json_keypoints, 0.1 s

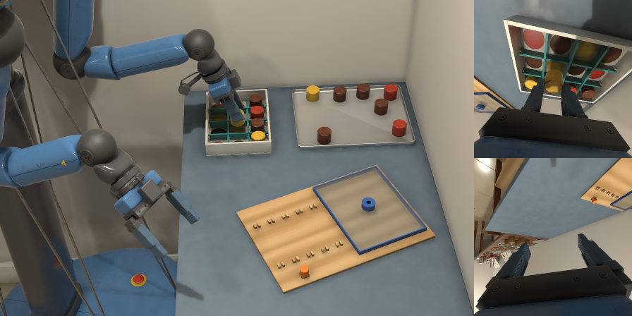R 404 -290 225, 72 -26 -64, 35 94 0, 94. L 388 270 79, 36 8 -93, -25 97 -1, 35. Base. Camera 798 -1248 1358, -20 71 -68, 97 23 -4
{"right": {"points": [318.1, -257.8, 302.7, 384.6, -343.0, 225.4, 424.1, -236.1, 225.5]}, "left": {"points": [344.4, 259.8, 190.1, 381.1, 296.5, 78.5, 394.6, 243.1, 79.0]}, "base": [0.0, 0.0, 0.000]}

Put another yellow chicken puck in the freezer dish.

{"right": {"points": [318.6, -257.7, 302.5, 385.1, -342.9, 225.3, 424.5, -236.0, 225.3]}, "left": {"points": [344.4, 259.9, 170.2, 381.3, 295.8, 58.6, 394.4, 244.2, 59.0]}, "base": [0.0, -0.1, 0.000]}
